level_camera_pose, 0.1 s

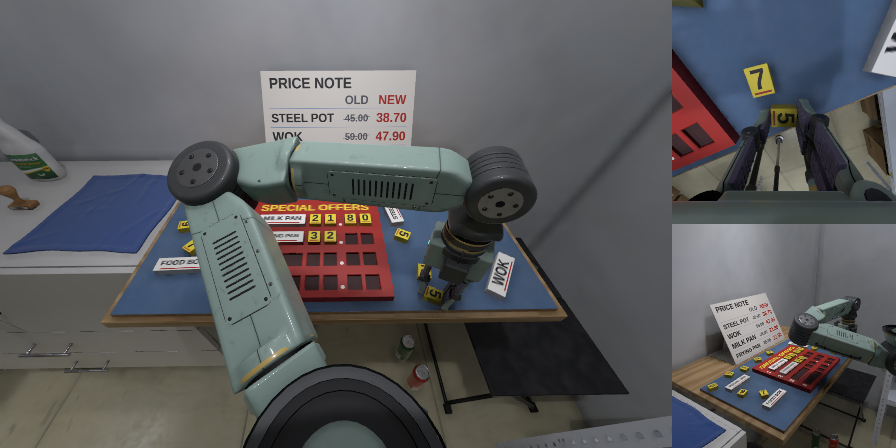R 186 423 237, 1 100 0, 90 0 -43, 31. Base. Head 4 46. Camera 461, 0 72 70, 100 0 0
R547606309501600500590500457031 B500500500 E500500

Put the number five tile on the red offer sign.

R547604309501600500590500457000
